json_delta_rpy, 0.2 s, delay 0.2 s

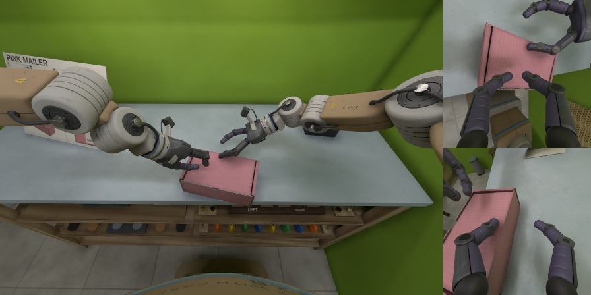R 479 -7 76, -9 83 -55, 97 -6 -24, 63, tips 0 -41 146, 0 39 147. L 379 60 120, 27 -47 -84, 0 -87 49, 16, tips 0 17 146, 0 -16 147. Base. Head 0 50. Camera 98 -1 532, 64 0 -77, 0 -100 0

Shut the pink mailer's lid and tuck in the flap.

{"right": {"position": {"x": -0.1, "y": 0.5, "z": 0.1}, "grip": 0.38}, "left": {"position": {"x": -0.3, "y": -0.2, "z": -10.5}}}
